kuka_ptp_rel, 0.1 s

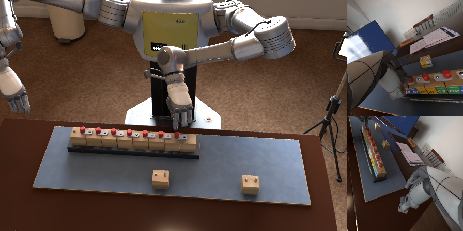R joints 113 103 -106 111 121 -53 -18, 559 -449 181, 0 0 -100, 76 65 0, 16, tips 16 28 123, 17 74 124, 6 47 80, -11 43 71. L joints 109 44 -101 140 55 -99 147, 548 54 119, 29 2 -96, -87 -40 -27, 0, tips 22 -47 87, 19 -48 133, 7 -47 80, -11 -43 72. Torso joints 502. Base. Camera 1442 102 1116, -69 -5 -72, -7 100 1

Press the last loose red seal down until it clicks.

R: PTP_REL {A1 -0.03, A2 -0.09, A3 -0.02, A4 -0.08, A5 0.03, A6 0.02, A7 -0.03}
R: GRIP(16.0)
L: PTP_REL {A1 -0.80, A2 -0.49, A3 -0.59, A4 -0.13, A5 -1.00, A6 -0.16, A7 0.49}
